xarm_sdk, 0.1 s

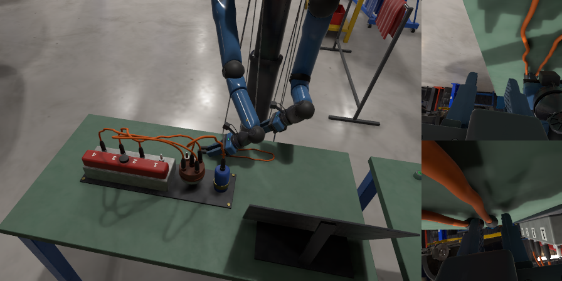R 519 -62 22, 22 -79 -57, 96 27 -1, 26. L 371 113 97, 4 -71 -70, 100 1 5, 37. Base. Camera 1336 244 930, -67 -25 -70, -38 92 3
right.set_servo_cartesian([519.0, -62.0, 22.0, -179.0, 55.2, 106.5])
right.set_gripper_position(232)
left.set_servo_cartesian([370.7, 112.7, 96.8, 175.9, 45.3, 87.4])
left.set_gripper_position(335)
base.move(0.0, 0.0, 0.0)

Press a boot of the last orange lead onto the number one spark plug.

right.set_servo_cartesian([521.2, -78.1, 20.7, -179.2, 55.0, 106.4])
left.set_servo_cartesian([370.4, 112.6, 97.1, 175.9, 45.3, 87.4])
